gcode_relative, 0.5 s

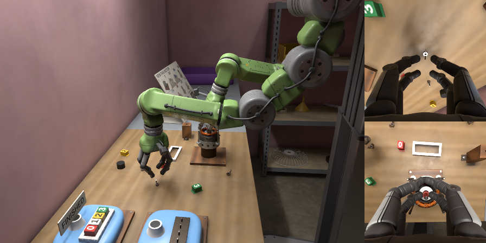R 428 6 136, 34 5 -94, 14 -99 0, 0, tips 18 -7 146, 18 6 146, -18 15 147, -18 -13 147. L 553 234 60, 7 -8 -99, 75 67 0, 20, tips 19 18 147, 18 -18 146, -18 -17 146, -18 18 146. Base. Camera 214 987 563, 28 -89 -37, -96 -28 -4

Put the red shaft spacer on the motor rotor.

T1 G91 G1 X0.3 Y-0.1 Z-0.8 A0.0 B0.0 C0.0 S15.4
T1 M100 (thumb) 0.0 -11.6 1.8
T1 M100 (index) 0.0 15.1 2.3
T1 M100 (middle) 0.0 9.2 2.0
T1 M100 (ring) 0.0 -11.0 2.0
